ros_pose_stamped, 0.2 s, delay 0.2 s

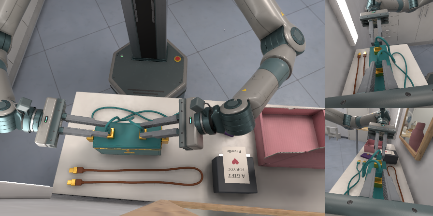R 677 -17 978, -2 95 -31, 100 2 0, 19. L 671 102 979, 4 -86 -50, -100 -5 0, 19. Camera 849 167 1594, -38 -3 -93, -7 100 -1
right_pose: {position: {x: 0.6769, y: -0.0175, z: 0.9779}, orientation: {x: -0.568, y: -0.578, z: -0.410, w: 0.419}}
right_gripper: {position: 0.0188}
left_pose: {position: {x: 0.6711, y: 0.1020, z: 0.9792}, orientation: {x: 0.628, y: -0.597, z: 0.360, w: 0.346}}
left_gripper: {position: 0.0186}

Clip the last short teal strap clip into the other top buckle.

right_pose: {position: {x: 0.6771, y: -0.0171, z: 0.9772}, orientation: {x: -0.565, y: -0.577, z: -0.411, w: 0.422}}
right_gripper: {position: 0.0358}
left_pose: {position: {x: 0.6712, y: 0.1027, z: 0.9770}, orientation: {x: 0.628, y: -0.596, z: 0.361, w: 0.347}}
left_gripper: {position: 0.0356}
